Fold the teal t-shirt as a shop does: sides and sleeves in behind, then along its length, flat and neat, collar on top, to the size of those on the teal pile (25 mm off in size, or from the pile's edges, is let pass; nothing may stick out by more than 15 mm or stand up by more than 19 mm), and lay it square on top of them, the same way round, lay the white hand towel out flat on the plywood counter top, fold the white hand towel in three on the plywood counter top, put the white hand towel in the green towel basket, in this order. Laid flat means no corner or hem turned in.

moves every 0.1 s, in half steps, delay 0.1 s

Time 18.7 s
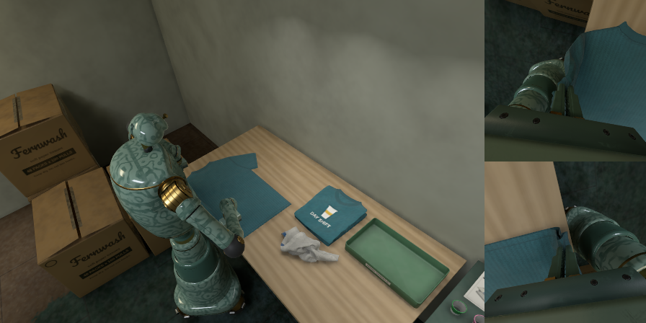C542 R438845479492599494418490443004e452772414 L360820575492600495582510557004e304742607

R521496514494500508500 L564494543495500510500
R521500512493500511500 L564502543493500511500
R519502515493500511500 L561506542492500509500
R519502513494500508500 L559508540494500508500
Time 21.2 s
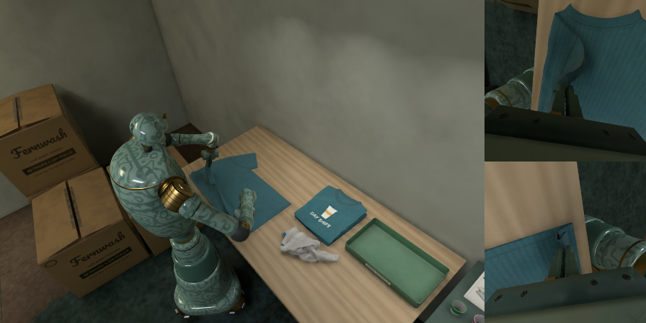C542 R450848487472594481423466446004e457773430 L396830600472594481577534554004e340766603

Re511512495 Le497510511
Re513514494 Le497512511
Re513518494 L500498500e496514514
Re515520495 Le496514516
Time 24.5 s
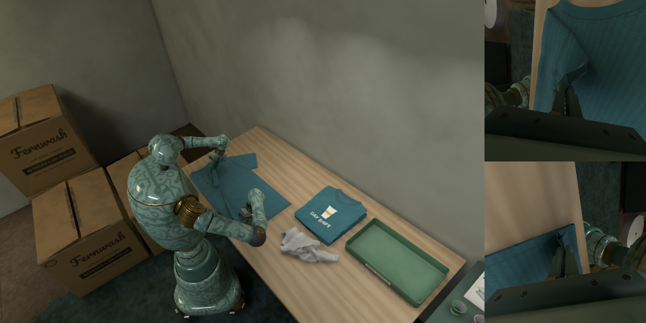C542 R451852488453582467433443453004e473793436 L403844605454582466567557547004e358784614

R503510503490500514500 L514538510492500515500
R503510501490500514500 L511534509491500513500
R503508501491500513500 L511532507493500511500
R503506501493500511500 L508528506495500510500
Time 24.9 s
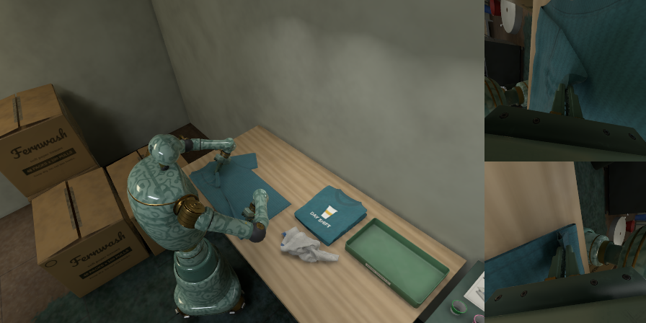C542 R452855489445574462440433457004e473793442 L406852607446574461560567543004e370787609

R501504502494500508500 L506522505496502508500
L503512501497500505500
L500502500
R499500498500500500500
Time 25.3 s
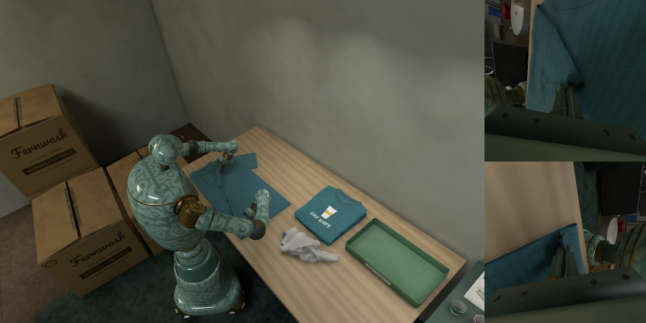C542 R452855489442571460442429459004e473793444 L407855607442570459557571541004e376789605

hold
hold
hold
hold
R495494497501500497500 L489484493501500497500
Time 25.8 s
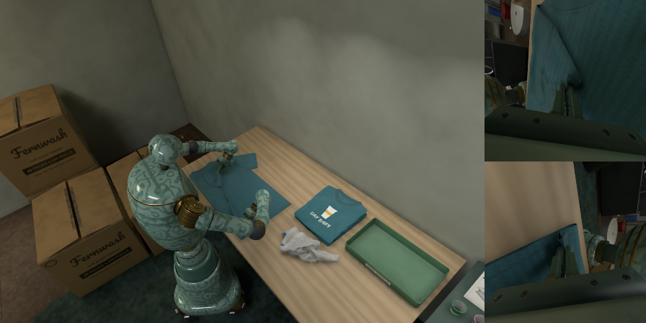C542 R452855489442571460442429459004e473793444 L407855607442571459558571541004e376789605

R492490494503500495500 L476466484505502494500e443474541
R489486493505500494500 L466456477504500492500e431464547
R489486491506500492500 L462448472504500492500e427464541
R487486491506500492500 L457444469504500492500
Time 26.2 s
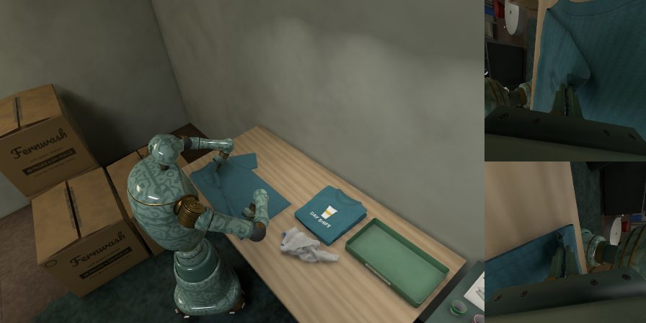C542 R450853488446575462439434457004e474793439 L400846603446576463562565544004e361783614

R486484490505500490500 L452442467505500490500
R484484490507500489500 L449440463505500490500
R484486488509500489500 L446440460505500490500
R484486488509500489500 L446442460507500489500
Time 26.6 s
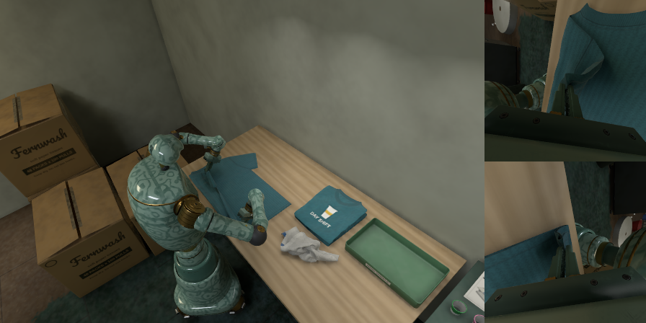C542 R447850486452581466434442453004e474791433 L389833596453582467567558547004e345774620

R484486488509500487500 L444446461507500487500
R484488488507500487500 L444450461507498487500
R484488488507500489500 L446456462507498489500
R484490488508500491500 L451460465506500492500
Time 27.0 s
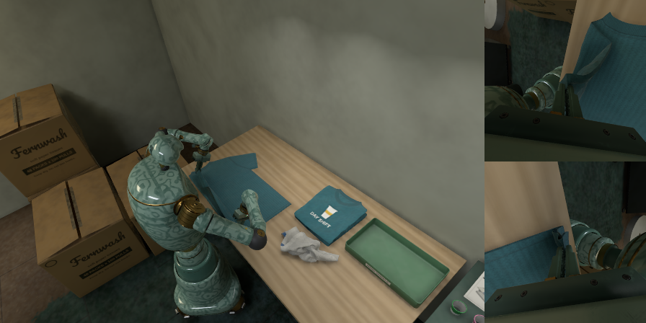C542 R443847483460587472429451450004e474790428 L377823587461588473572548551004e329766620

R486492490508500491500 L456466467506500492500
R489492491506500492500 L462474472506500492500
R489494493504500492500 L468480477504500492500
L481488487
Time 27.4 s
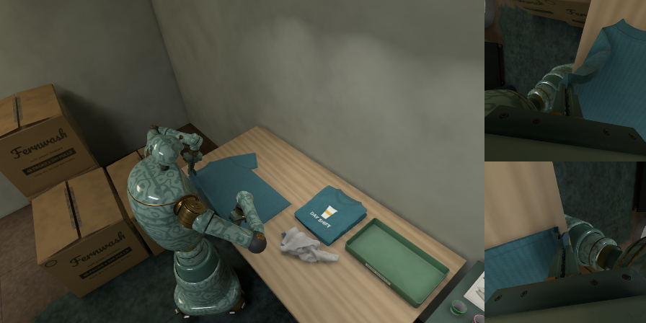C542 R441845481466591476426458448004e473789424 L369817581467591477575540553004e320759619

hold
hold
hold
hold
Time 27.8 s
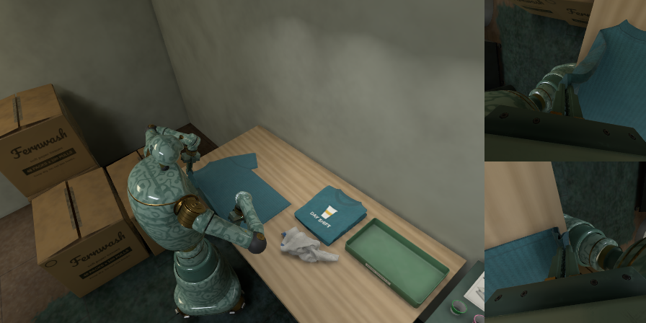C542 R440845481466591476426458448004e473790424 L368816581467591477575541553004e319759619

hold
hold
hold
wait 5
R503500501 L508504506499500503500
